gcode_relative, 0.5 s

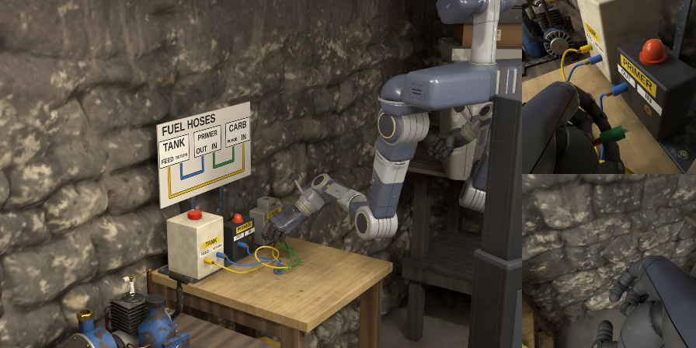R 466 -271 261, 16 59 -79, 97 -26 -1, 13, tips 18 27 106, 18 67 108, 6 44 74, -10 40 66, -21 39 59. L 547 314 65, 46 18 -87, 24 -97 -7, 3, tips 19 -33 106, 18 -57 108, 6 -45 63, -10 -42 56, -22 -42 51. Base. Camera -1306 1458 907, 82 -49 -28, -52 -86 0

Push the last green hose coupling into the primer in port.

T1 G91 G1 X0.0 Y0.3 Z0.1 A0.0 B0.0 C0.0 S13.1
T2 G91 G1 X9.1 Y24.2 Z-17.7 A0.6 B2.2 C9.6 S0.0
T2 M100 (thumb) -1.0 5.3 1.8
T2 M100 (index) -0.4 -3.7 1.7
T2 M100 (ring) 0.1 -0.8 -0.9
